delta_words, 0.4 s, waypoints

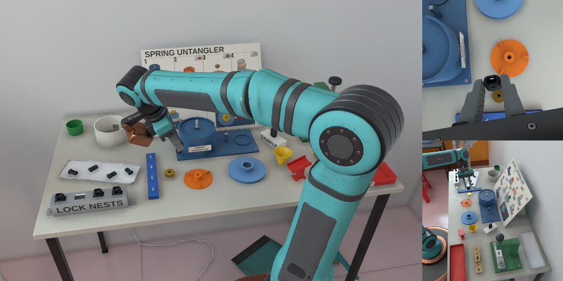R -93 651 855, 40 91 13, 30 1 -95, 24. Base. Camera 771, 0 60 80, 100 0 0

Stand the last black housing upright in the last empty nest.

R left 121 down 11 near 68 tipaway 6 ccw 37 tipright 8 close 6
